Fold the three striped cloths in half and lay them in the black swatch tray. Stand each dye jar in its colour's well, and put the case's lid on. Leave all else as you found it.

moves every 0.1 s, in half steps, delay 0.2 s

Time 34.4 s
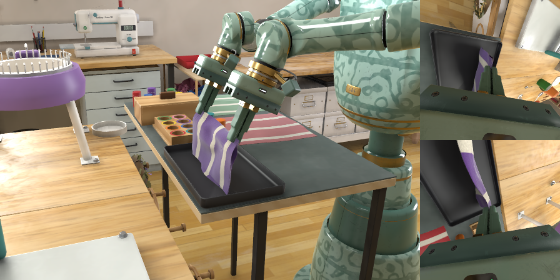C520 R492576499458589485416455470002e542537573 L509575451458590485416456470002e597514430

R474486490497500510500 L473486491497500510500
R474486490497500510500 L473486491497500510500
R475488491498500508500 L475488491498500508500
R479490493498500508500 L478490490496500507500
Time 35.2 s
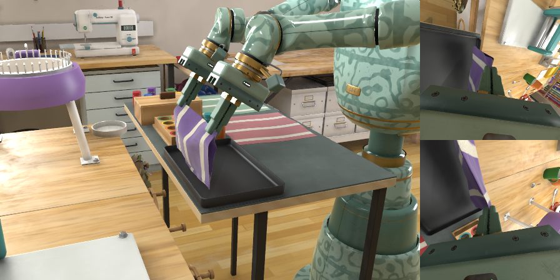C520 R481571495449584482421446472002e541532570 L498571448449584482421446472002e594514433

hold
hold
hold
hold
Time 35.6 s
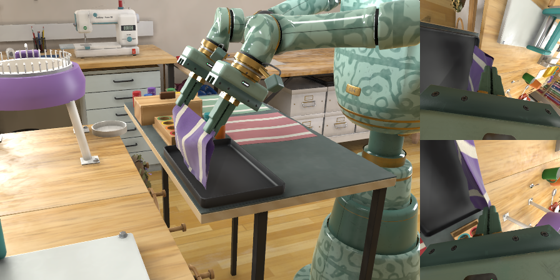C520 R481571495449584482421445472002e541532569 L498570447449584482421446472002e594514432

hold
hold
L500498500
hold
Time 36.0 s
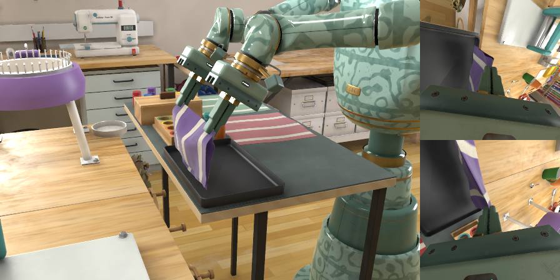C520 R481571495449584482421445472002e541532569 L498571447449584482421446471002e594514432

hold
hold
hold
hold
hold
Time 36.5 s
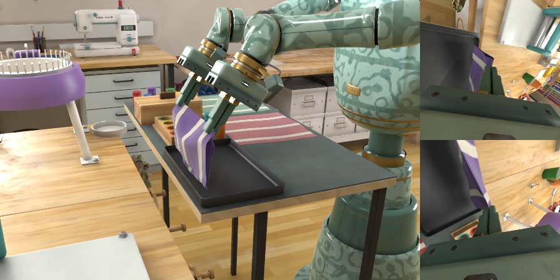C520 R481572495449584482421445472002e541532569 L498570447449584482421446471002e594514433

hold
R500506500 L502506501499500502500
R502514501499500502500 L503514499
R504520500498500503500 L504520500499500502500
R506522501498500503500 L506524501498500503500
R506524501498500503500 L508524502498500503500
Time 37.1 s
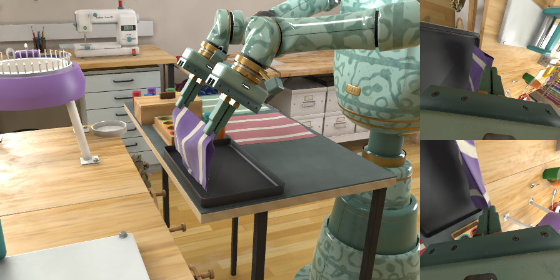C520 R481574495448583482421445472002e541534570 L498573447448583482422445472002e594516432

R508524502498500503500 L508522502498500503500
R513522505 L513522505498500503500
R518520508498500503500 L518522508500500504500
R526520510 L526520510500500504500
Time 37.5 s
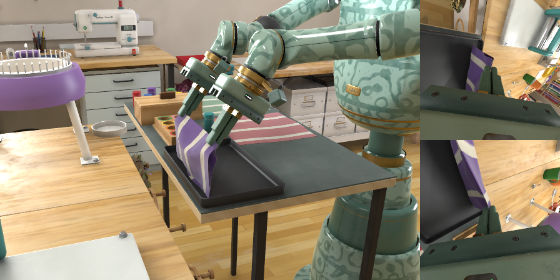C520 R483579495446582481423443473002e542537572 L500578448446582480423443472002e596519432

R533518512500500504500e502522524 L533520512e520504486
R534520513 L534520513499500502500
R533522512499500502500 L533520512499500502500
R530524512499500502500 L533524512499502502500
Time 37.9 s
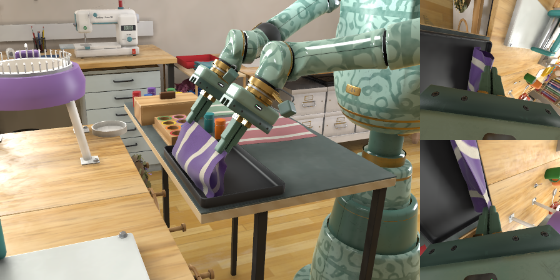C520 R488583497444580480424441473002e543541576 L505582450444581480424441473002e599520430

R531526511499500502500 L531526511499500502500
R529526510499500502500 L529526510499500502500
R529528510 L529528510499500502500
R526526510499500502500 L526526510
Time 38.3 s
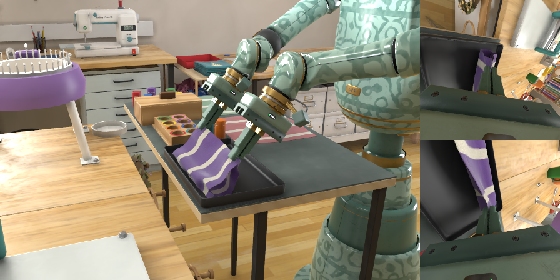C520 R495589500443579480425439473002e545548581 L513588452443580480425439473002e604524428

R525524509 L525526509499500502500
R523524508 L523524508
R523522508 L523522508
R521522507 L521520507
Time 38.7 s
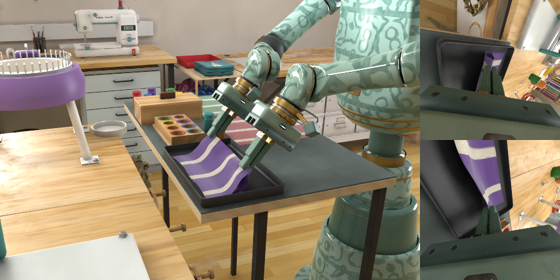C520 R501595502442579479426438474002e548552584 L518594454442579479426438474002e607528427

R519520506 L521520507
R519518506 L519518506
R517518507 L517518507
R513514505 L513514505
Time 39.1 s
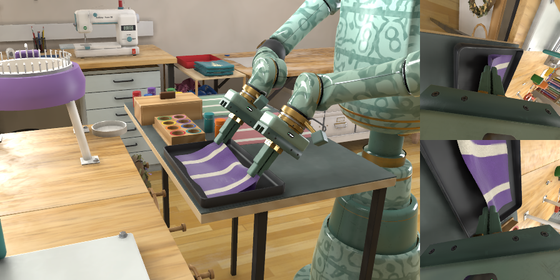C520 R506600503442579479426438474002e550555586 L523599456442579479426438474002e609530427

R510508503 L508508502
R505504503 L504504500
hold
hold
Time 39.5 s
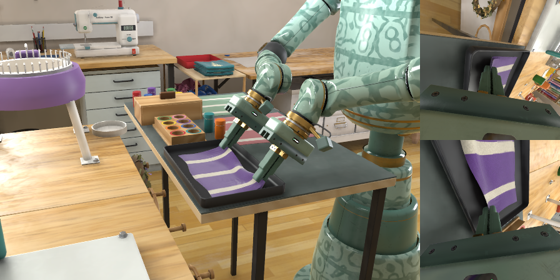C520 R508603504442579479426438474002e551557587 L525602457442579479426438474002e610531427

hold
R500498500500500500512 L501498503500500500512
R500496500500500500520 L501496503500500500520
R502494501 L502496501
R503494502 L504494500
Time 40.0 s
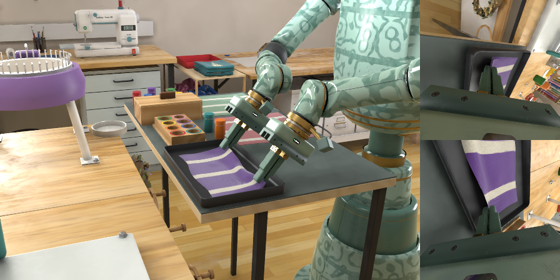C520 R508603504442579479426439474022e551557587 L525602457442579479426439474022e610531427

R508490502 L508490502
R513484505 L513484505
R519476506 L519476506
R523470508500500500503 L523470508500500500503
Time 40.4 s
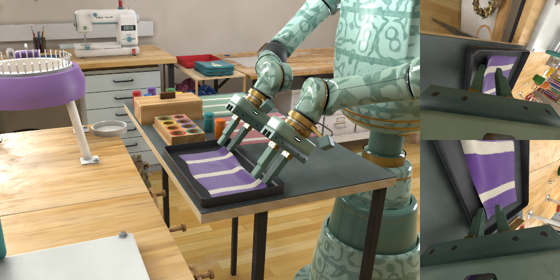C520 R509601505442579479426439474022e551557588 L526600457442579479426438474022e611531426

R526464510502500497503e499500506 L526464510502500497500
R526464510503500495503 L526464510503500495500
R515476506502500497500 L515476506503500495500
R506492501
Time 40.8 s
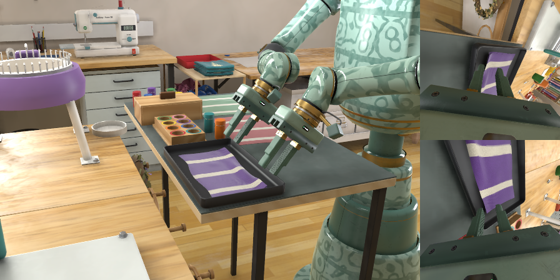C520 R514594507443580480425440473025e551558589 L531593459443580480425440473025e614527423

L500498500
hold
hold
hold
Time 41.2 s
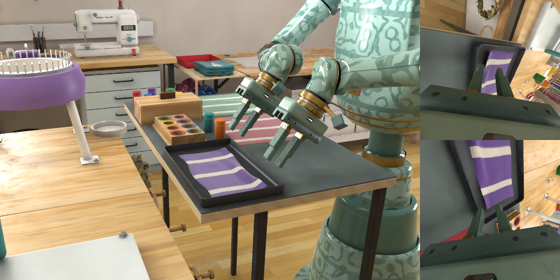C520 R516592507444581480424441473025e551558589 L533591459445581481424441473025e614526423

hold
R512496516501500494503 L511496513500500496503e493492501
R524492530504500489508 L523492529503500490508e487488502
R533492544506500485500 L531492543504500484500
R536492553505500482506 L535492552505500482506
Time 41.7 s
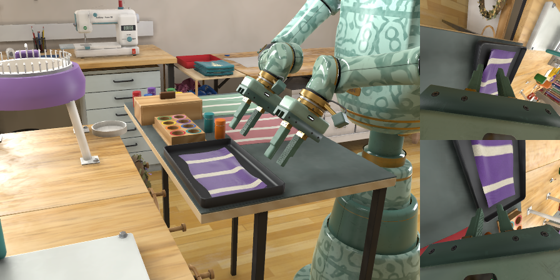C520 R518591510448583481422445472033e552559591 L535590462447583482422444472033e613525423

R538492559506500481500 L535492559506500481500
R538492563509502480503 L534492561507500479503
R535494564509502480500 L532494562507500479500
R529498562508500482500 L527498562506500481500
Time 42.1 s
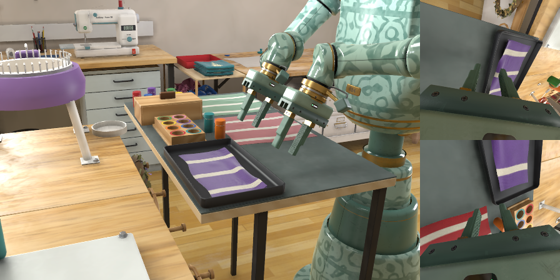C520 R527589522460590485415457469042e555563598 L543589475460591486415458470042e607524426

R522502566507500483500 L522500566507500483500
R519504568507500483504 L516502569506500485504
R515508575507500483500 L511506573504500484500
R510510584507500483500 L509510581505500482500
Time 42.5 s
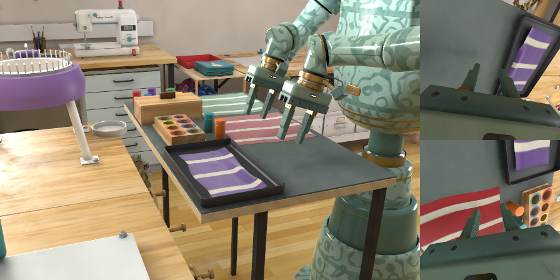C520 R532589536472595490410470468046e556564608 L548589489472596490410470468046e598524432

R507514589505502482500 L507512589507500483500
R506516591505502482500 L504512590506500485500
R505516593507500483500 L502514589506500485500
R502516589507500483503 L501514588506500485503
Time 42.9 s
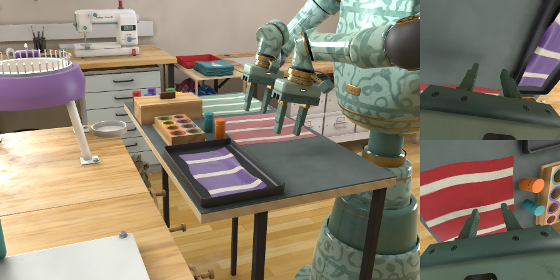C520 R534592552482598493407481467046e557562620 L549591505483598494407482467046e589526441

R499518582506500485500e521484565 L501516583505500487500
R500518576505500487500e525488558 L499516578504500489500
R501518567504500489500e523486548 L499516566503500490500
R499518555505500491500 L499516555505500491500
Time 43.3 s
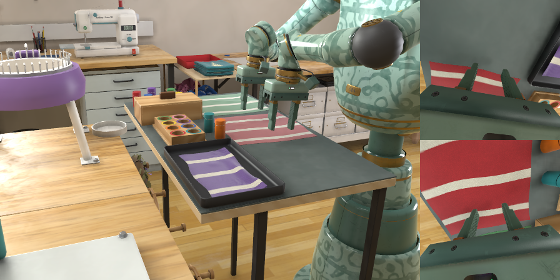C520 R534596573495600498406494466049e561558640 L549595526495600498406495466049e578529460

R499518538503500495500 L499516538
R500516525502500497500 L498516524502500497500
R499516513 L500516512
R500518504 L501516503
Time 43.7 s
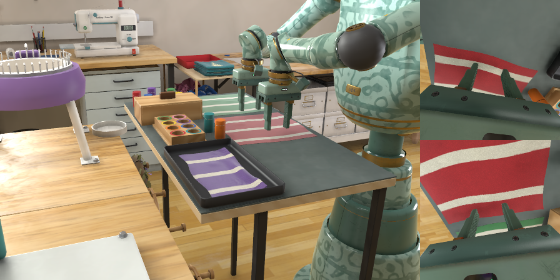C520 R533600582500600500406500466049e565556646 L548599535500600500406500466049e576532469

R501518498 L500518500
R500518500 L500518500
R500518500 L500518500
R500516500 L500518500
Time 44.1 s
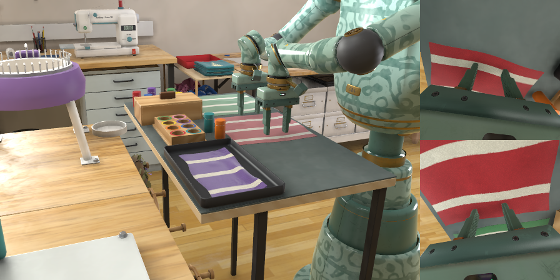C520 R533604583500600500406500466049e567557646 L548603535500600500406500466049e577535470

R500514500 L500514500
R501512498 L502510501
hold
hold
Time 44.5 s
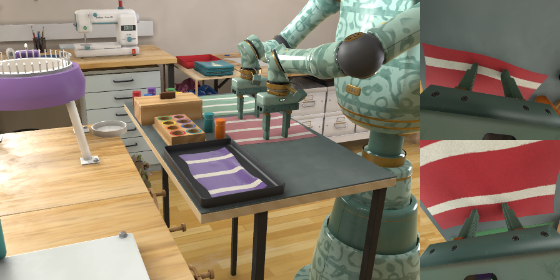C520 R533606583500600500406500466049e568558645 L548606535500600500406500466049e577536471

R500506500500500500497 L500504500500500500497
R500506500499500502492e508508498 L500504500500500500493
Re510508499
R500506500497500501496 L500504500499500502496
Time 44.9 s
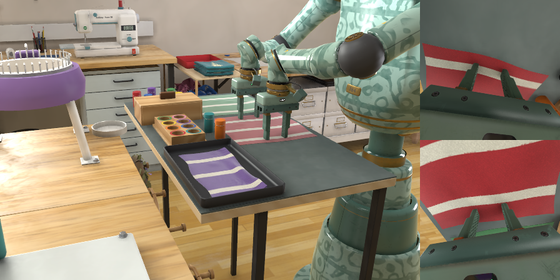C520 R533606583500600501406500466042e568559645 L548606536500600500406500466042e577536471

hold
R498506499500500500496 L500504500500500500496
hold
R497506498499500502500
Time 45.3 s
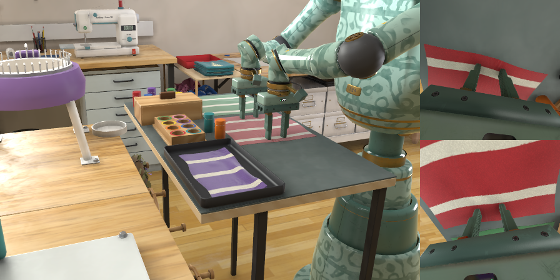C520 R534606583501600500406501466035e568559645 L549606536500600500406500467034e577536471

hold
hold
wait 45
R498506499499500502495 L498504499500500500495
hold
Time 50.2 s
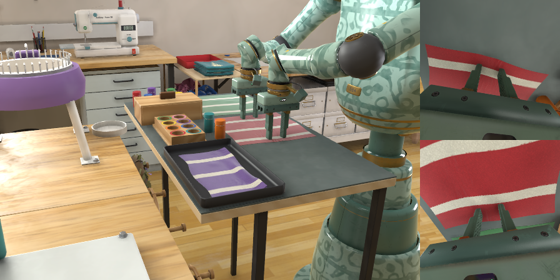C520 R534606583500600500406501466035e568559645 L548606536500600500406500467034e577536471

hold
hold
R498506499499500502496 L498504499499500502496
hold
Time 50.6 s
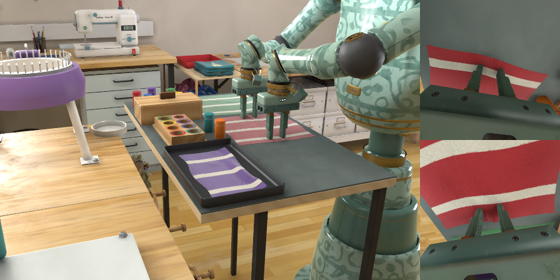C520 R534606583500600500406500466030e569559645 L548606536500600500406501467030e577536471

hold
R497506498500500500495 L498504499500500500496
hold
L497504498500500500497
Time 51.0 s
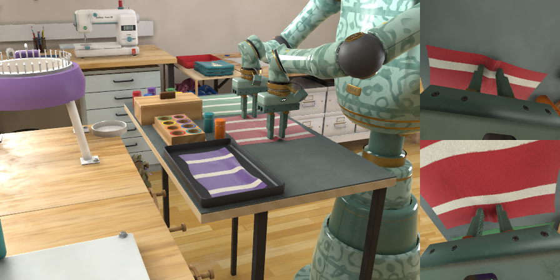C520 R534606583500600501406501466023e568559645 L549606536500600500406500467023e577536471

hold
hold
R498504499497500501496 L498504499500498500497
hold
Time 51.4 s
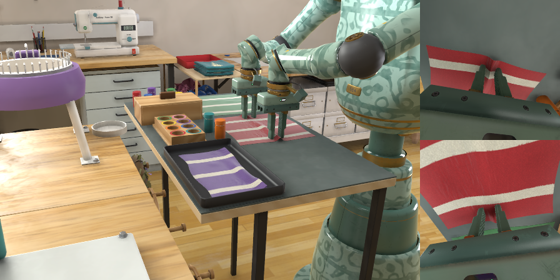C520 R534606583500600501406501466022e568559645 L548606536500600500406500467020e577536471

L499504497499500502500
R498506499500500500495 L499504497499500502497
L498504499500500500500
L498504499500500500497
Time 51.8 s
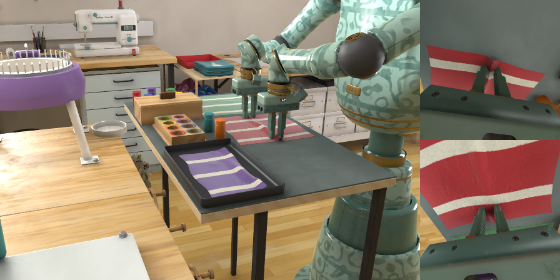C520 R534606583501600500406500466015e569559645 L548606536500600500406500466015e577536471

hold
R498506499499500502492 L499504497500500500494
R498506499499500502492 L499504497500500500494
L499504497500500500495
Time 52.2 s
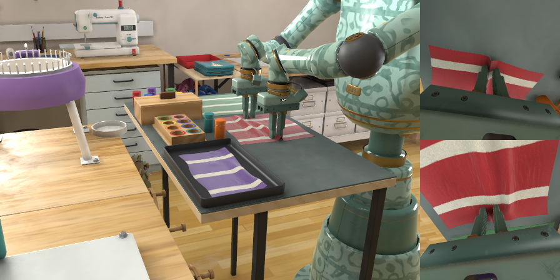C520 R533606583500600500406500466006e569559645 L548606536500600500406500467003e578536471

hold
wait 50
R499494502 L499492497
R499482502 L499480497
R500470500500500500495 L499468497
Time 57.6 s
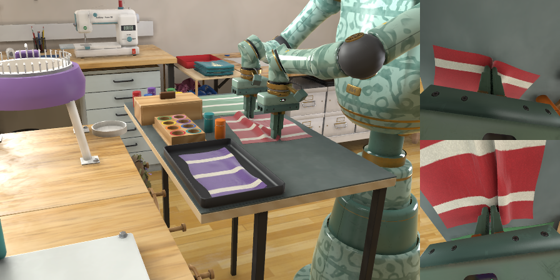C520 R533606583500600500406500466005e568559645 L548605536500600501406500467002e577536470

R500460500 L502460497
R501454498 L503456499
R500454500e477478503 L501454498
R500454500e476478502 L501452498
